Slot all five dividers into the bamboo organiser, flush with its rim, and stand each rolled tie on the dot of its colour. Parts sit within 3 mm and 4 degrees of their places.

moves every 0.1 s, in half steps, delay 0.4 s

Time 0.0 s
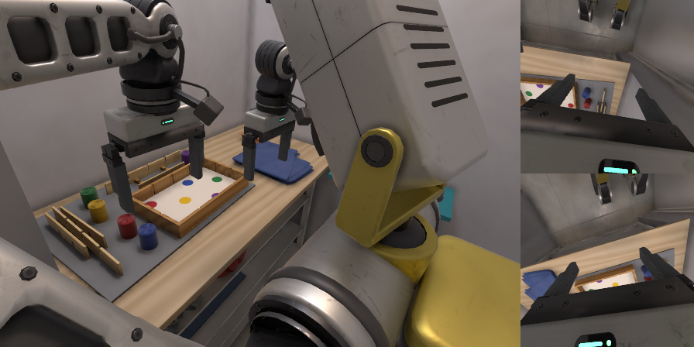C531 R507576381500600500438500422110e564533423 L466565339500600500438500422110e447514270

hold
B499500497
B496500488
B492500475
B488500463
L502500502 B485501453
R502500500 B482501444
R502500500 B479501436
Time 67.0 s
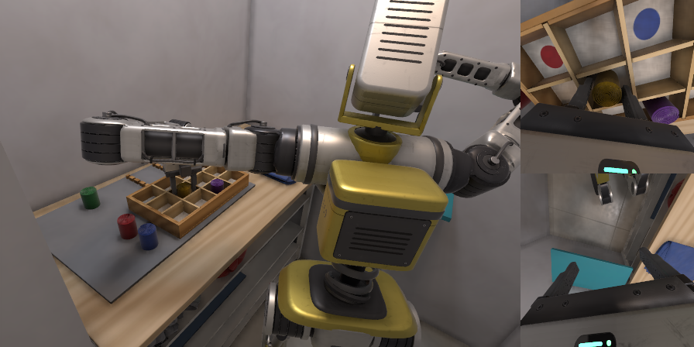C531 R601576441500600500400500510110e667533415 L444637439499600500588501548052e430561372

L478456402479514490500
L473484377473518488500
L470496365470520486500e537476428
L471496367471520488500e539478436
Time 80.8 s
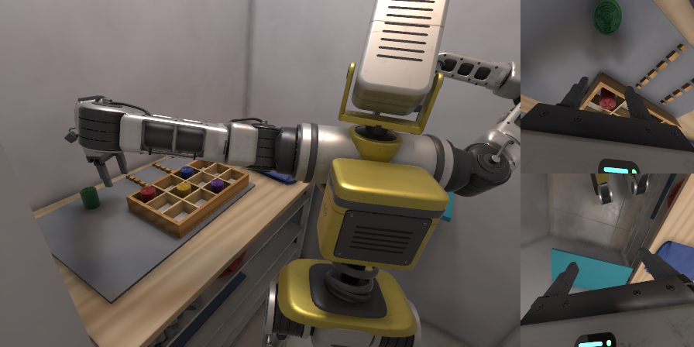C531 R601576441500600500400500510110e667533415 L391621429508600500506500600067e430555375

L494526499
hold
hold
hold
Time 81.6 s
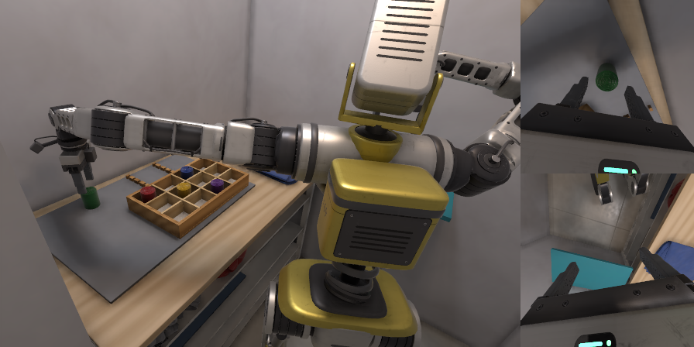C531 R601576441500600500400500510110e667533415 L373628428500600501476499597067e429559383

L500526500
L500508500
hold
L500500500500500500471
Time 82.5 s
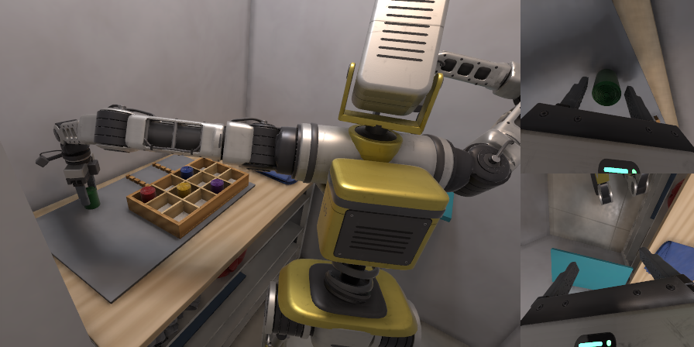C531 R601576441500600500400500510110e667533415 L373638428500600501477499597052e428562387

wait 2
L500476500
L500446500e500492482
L502416500e501490475
L511404506
L546426523498504498500
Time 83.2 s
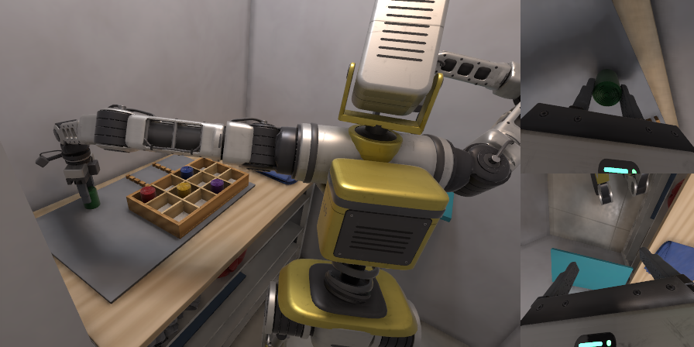C531 R601576442500600500400500510110e667533415 L373637428500600501477499597044e428561386

L583460543498508498500
L604486555500508500500
L609496556502508500500
L611502557502510498500
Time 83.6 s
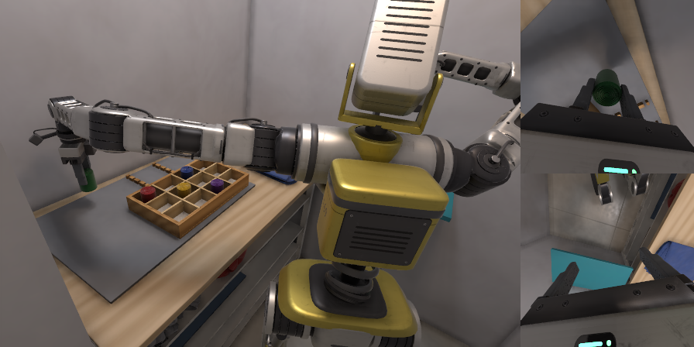C531 R601576441500600500400500510110e667533415 L377619430500600500478500597044e429558380

L611502557500510498500e498508509
L613502559500508498500
L611502557500508498500
L611502555500510498500
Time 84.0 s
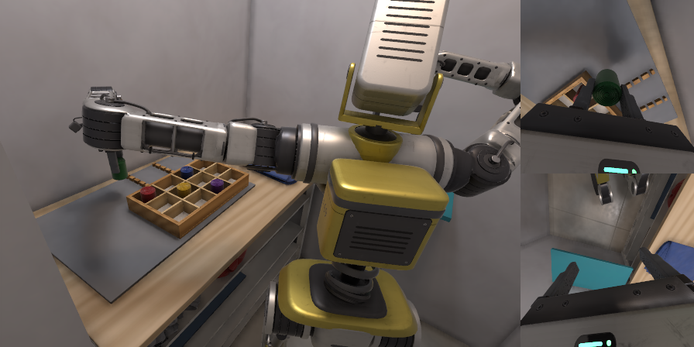C531 R601576441500600500400500510110e667533415 L400617442499600500484499599044e430555376

L611500557500510500500
L611500557500508500500
L609502558500508498500
L609500556500510498500
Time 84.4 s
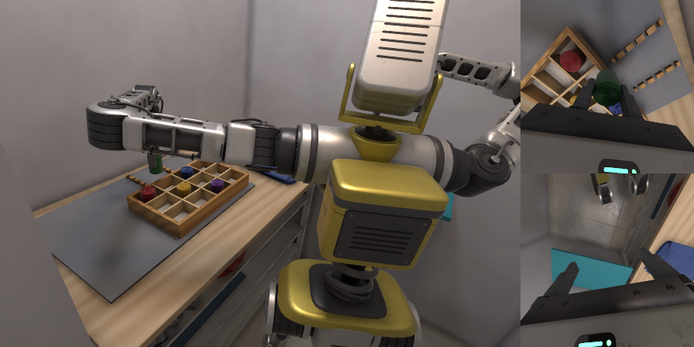C531 R601576441500600500400500510110e667533415 L425617454499600500491500600044e429558382

L606500554502510500500
L595508549502508500500
L577516540500506500500e519526566
L544526523
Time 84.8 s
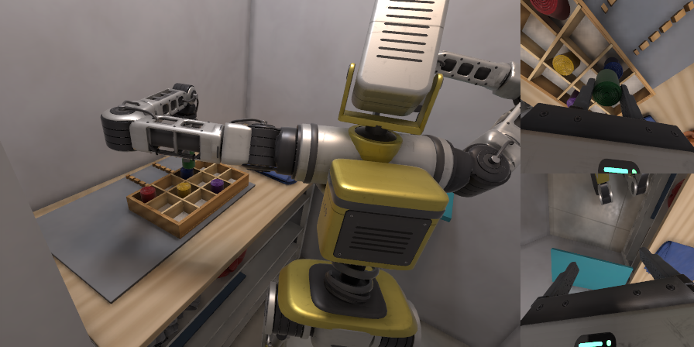C531 R601576441500600500400500510110e667533415 L449617467500600500498500600044e429566398

L516530509
L502522500
hold
hold
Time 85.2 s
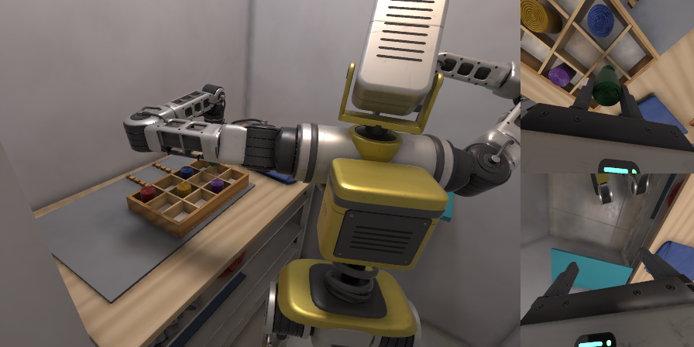C531 R601576442500600500400500510110e667533415 L466620475499600500503500600044e433572411

hold
L498518500
L498536500
L500548498
L500550498
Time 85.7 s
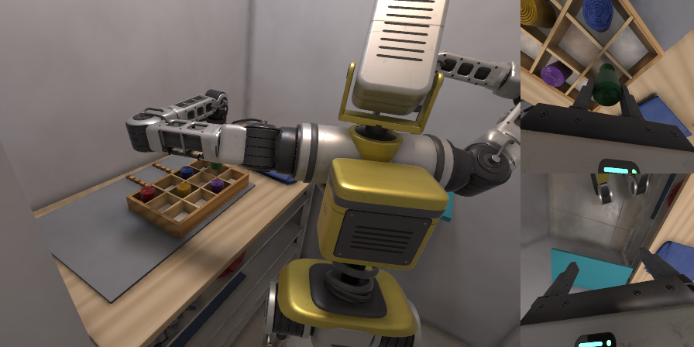C531 R601576441500600500400500510110e667533415 L466623475499600500502500600044e433573411

L500544500
L502532500502500500510
L500516500502500500508
L500504500
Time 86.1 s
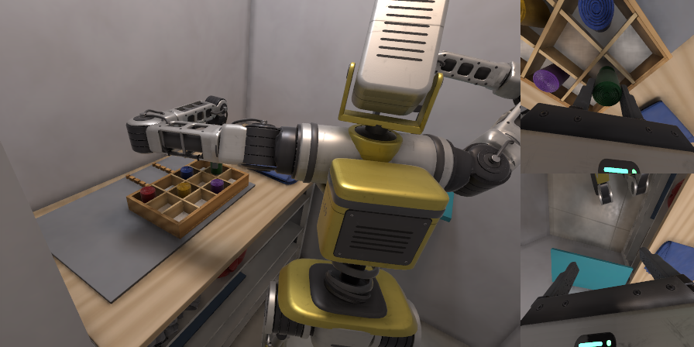C531 R601576441500600500400500510110e667533415 L466631475499600500502500600044e433574411

hold
hold
hold
L500480500
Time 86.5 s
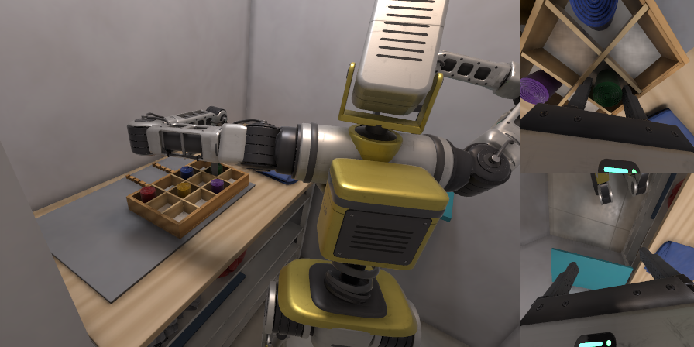C531 R601576441500600500400500510110e667533415 L466637475500600501502499600052e433575411

L500454500
L500428500
L502410498498500500540
L504402489498500500540
L510406479500500498540
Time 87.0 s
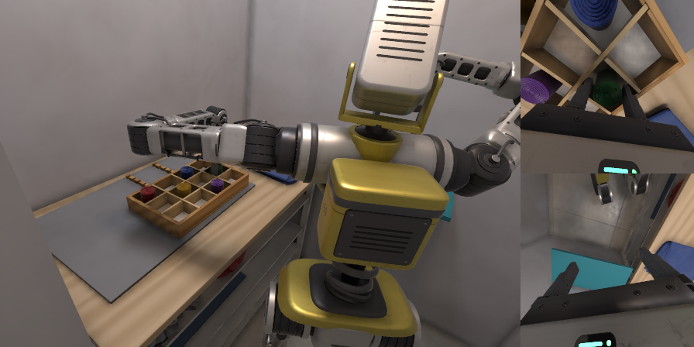C531 R601576441500600500400500510110e667533415 L466634475500600501502499600052e433574410

L511422475500500500523
L509444477
L505472487
L501492496
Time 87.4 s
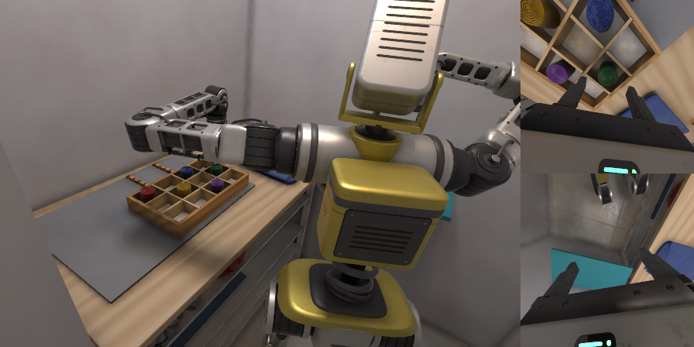C531 R601576442500600500400500510110e667533415 L467614473500600500502500600096e432571410

hold
hold
hold
hold
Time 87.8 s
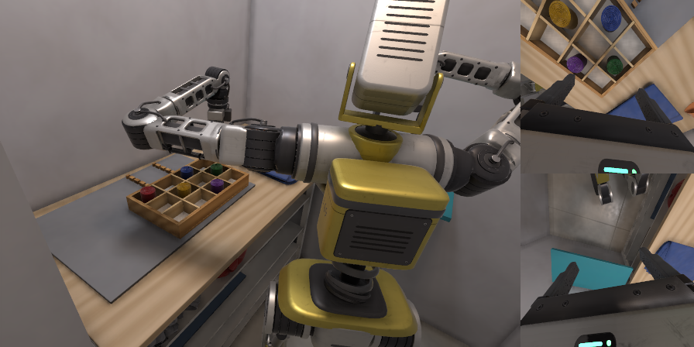C531 R601576441500600500400500510110e667533415 L468604469499600501502499600110e432569410

hold
hold
hold
hold
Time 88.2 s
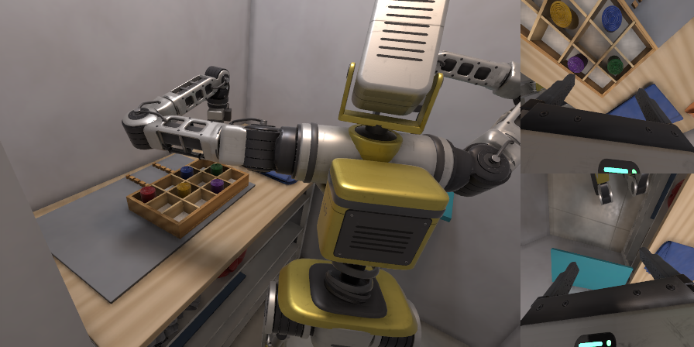C531 R601576441500600500400500510110e667533415 L468604469499600500502500600110e432569410

hold
hold
hold
hold
